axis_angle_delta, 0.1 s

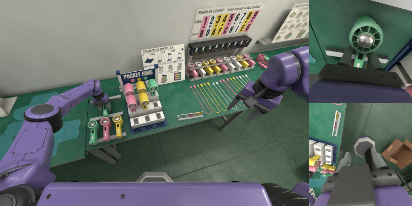R 358 -330 373, 0 0 -100, -71 -71 0, 64. L 582 354 42, -17 -5 -98, 26 -97 0, 46. Base. Head 0 54. Camera 123 0 762, 58 0 -81, 0 -100 0

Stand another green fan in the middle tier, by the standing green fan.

right position: 0.0 0.0 0.0
left position: 0.0 0.0 -0.6; rotation: 0.36 -0.93 -0.03 0.2
base: 0.0 0.0 0.0
